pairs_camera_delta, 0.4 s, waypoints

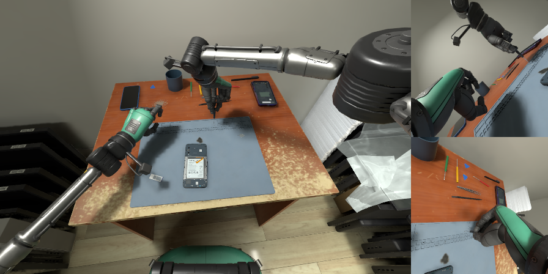R 29 -100 593, 7 78 62, 49 -57 66, 0, tips 16 36 125, 21 47 122, 4 52 123, -9 33 67, -19 34 62. L -161 -62 594, 24 -21 95, -37 88 29, 11, tips 17 -29 106, 18 -65 108, 7 -44 74, -10 -40 66, -21 -39 60. Base. Head 0 44. Camera 1258, 0 -60 -80

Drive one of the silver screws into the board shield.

R: position x=-1 y=+3 z=+3 thumb thumb_x=-1 thumb_y=+5 thumb_z=-1 index index_x=+0 index_y=-1 index_z=-1 middle middle_x=+0 middle_y=-2 middle_z=+0 ring ring_x=+0 ring_y=-1 ring_z=+1 little little_x=+1 little_y=+0 little_z=+0 | L: position x=+0 y=+0 z=+0 rotation rx=-0.4 ry=+0.4 rz=-0.4 grip=+1 thumb thumb_x=+0 thumb_y=+1 thumb_z=+0 index index_x=+0 index_y=+0 index_z=+0 middle middle_x=+0 middle_y=+0 middle_z=+0 ring ring_x=+0 ring_y=+0 ring_z=+0 little little_x=+0 little_y=+0 little_z=+0 | base forward=+0 left=+0 turn_left=+0.0 | head pan=+0.1 tilt=+0.0
